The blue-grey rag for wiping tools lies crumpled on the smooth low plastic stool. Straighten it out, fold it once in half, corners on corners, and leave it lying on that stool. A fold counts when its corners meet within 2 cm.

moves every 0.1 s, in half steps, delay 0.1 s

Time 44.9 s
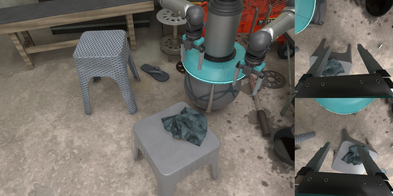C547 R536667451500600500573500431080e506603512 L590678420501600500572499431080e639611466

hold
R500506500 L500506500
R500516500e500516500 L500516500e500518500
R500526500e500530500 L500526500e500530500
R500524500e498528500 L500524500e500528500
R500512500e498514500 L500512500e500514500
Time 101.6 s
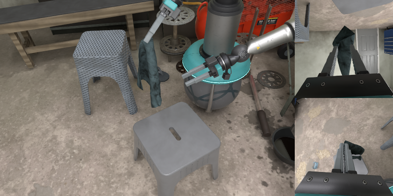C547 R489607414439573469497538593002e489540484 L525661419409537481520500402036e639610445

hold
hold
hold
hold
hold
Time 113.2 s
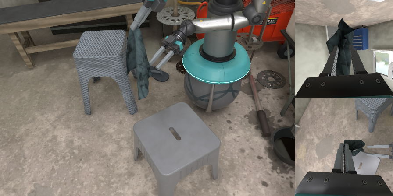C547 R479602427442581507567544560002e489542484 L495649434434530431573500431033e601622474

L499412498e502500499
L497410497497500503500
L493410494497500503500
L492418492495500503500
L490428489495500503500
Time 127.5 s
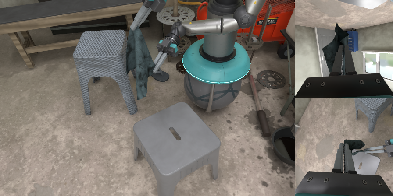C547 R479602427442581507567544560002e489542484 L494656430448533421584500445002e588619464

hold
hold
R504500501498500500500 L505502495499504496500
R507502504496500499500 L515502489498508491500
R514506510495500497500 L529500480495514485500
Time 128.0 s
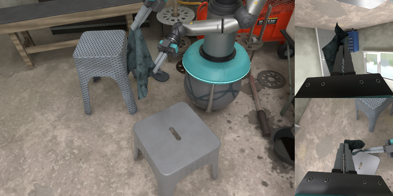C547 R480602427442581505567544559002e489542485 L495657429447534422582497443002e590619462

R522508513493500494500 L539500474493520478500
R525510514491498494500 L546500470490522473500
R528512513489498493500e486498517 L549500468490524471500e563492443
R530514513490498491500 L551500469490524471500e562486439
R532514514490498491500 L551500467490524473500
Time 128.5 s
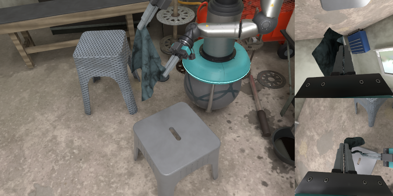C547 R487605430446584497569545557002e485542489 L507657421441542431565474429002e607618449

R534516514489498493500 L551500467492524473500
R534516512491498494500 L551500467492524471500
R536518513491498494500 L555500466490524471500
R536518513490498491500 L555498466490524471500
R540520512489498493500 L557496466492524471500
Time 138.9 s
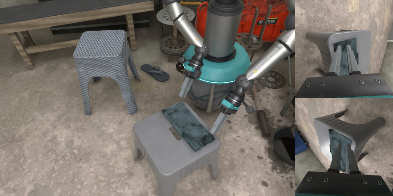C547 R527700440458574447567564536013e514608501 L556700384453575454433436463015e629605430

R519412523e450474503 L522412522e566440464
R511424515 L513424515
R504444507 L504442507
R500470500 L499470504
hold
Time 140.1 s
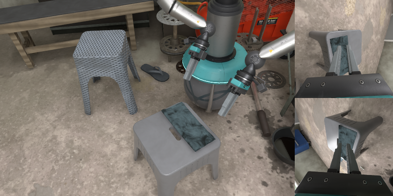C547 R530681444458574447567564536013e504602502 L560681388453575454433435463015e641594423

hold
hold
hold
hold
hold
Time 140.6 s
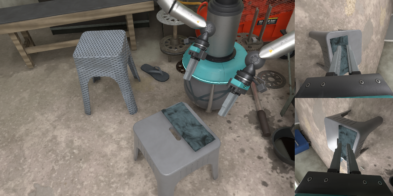C547 R530681444458574447567564536013e504602502 L560681388453575454433435463015e641594423

hold
hold
hold
hold
hold
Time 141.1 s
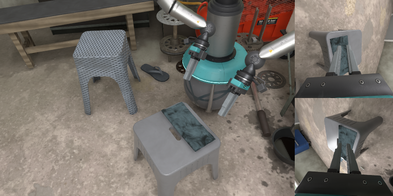C547 R530681444458574447567564536013e504602502 L560681388453575454433435463015e641594423

done
